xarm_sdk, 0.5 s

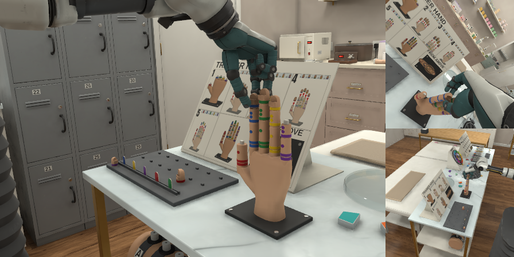R 470 -576 223, 6 -18 -98, 100 7 5, 20, tips 14 29 124, 25 64 125, 6 64 125, -10 42 57, -22 42 51. Base. Camera -3 -1021 331, 58 78 -24, 79 -61 -5
arm.set_servo_cartesian([469.8, -575.9, 223.2, 177.1, 10.7, 93.6])
arm.set_gripper_position(173)
arm.move_thumb(14.2, 29.1, 123.7)
arm.move_index(24.6, 63.7, 125.0)
arm.move_middle(5.8, 63.6, 125.0)
arm.move_ring(-10.0, 42.4, 56.7)
arm.move_little(-22.1, 41.6, 51.2)
base.move(0.0, 0.0, 0.0)

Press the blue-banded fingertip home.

arm.set_servo_cartesian([470.5, -575.4, 237.6, 177.3, 9.5, 93.7])
arm.set_gripper_position(198)
arm.move_thumb(15.0, 28.2, 123.7)
arm.move_index(24.2, 66.2, 125.1)
arm.move_middle(5.8, 65.5, 125.1)
arm.move_ring(-9.9, 41.3, 63.9)
arm.move_little(-21.5, 39.7, 58.0)
